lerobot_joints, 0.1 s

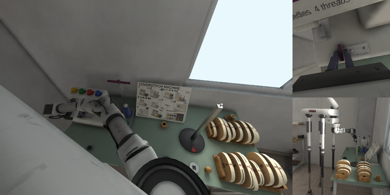R joints -59 86 -107 56 -112 79 104, 378 692 845, 45 16 -88, 32 -95 -1, 19. Torso joints 687. Base. Head 29 46. Camera 241 38 1480, 61 33 -72, 48 -88 0
{"j1.pos": -59.4, "j2.pos": 86.5, "j3.pos": -106.5, "j4.pos": 55.8, "j5.pos": -112.3, "j6.pos": 78.6, "j7.pos": 103.6, "grip.pos": 18, "t1.pos": 686.6, "forward.pos": 0.0, "left.pos": 0.0, "turn_left.pos": 0.0, "pan.pos": 28.6, "tilt.pos": 45.7}

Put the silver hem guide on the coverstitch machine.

{"j1.pos": -59.4, "j2.pos": 86.4, "j3.pos": -106.4, "j4.pos": 55.6, "j5.pos": -112.1, "j6.pos": 78.6, "j7.pos": 103.3, "grip.pos": 21, "t1.pos": 686.6, "forward.pos": 0.0, "left.pos": 0.0, "turn_left.pos": 0.0, "pan.pos": 28.6, "tilt.pos": 45.7}
